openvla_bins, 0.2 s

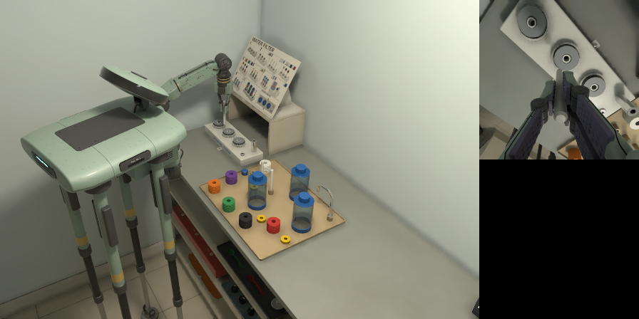R -77 -255 2189, 0 83 56, 97 14 -21, 9. Base. Camera 1243, 0 -82 -57

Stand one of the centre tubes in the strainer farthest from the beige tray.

113 118 159 128 128 128 0 128 128 128
